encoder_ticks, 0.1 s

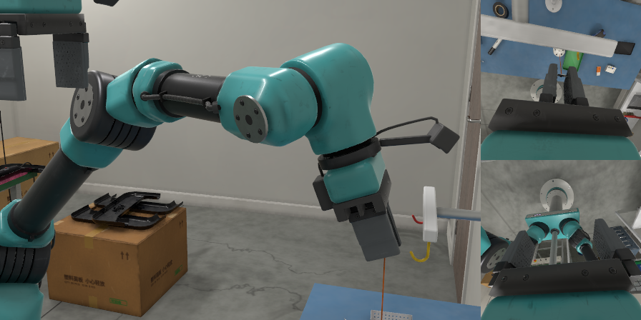R joints -42 11 78 -15 105 38, 431 -124 1409, 0 0 -100, 4 -100 0, 94. L joints -30 49 49 -30 74 36, 776 10 1227, 37 3 -93, 6 -100 0, 15. Camera 846 -598 1478, -36 90 -25, 93 37 0
1567,2168,2933,1874,3243,2476,94,1706,2607,2605,1705,2895,2458,15

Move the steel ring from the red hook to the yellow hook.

1567,2168,2933,1875,3243,2476,94,1697,2637,2552,1707,2918,2454,5
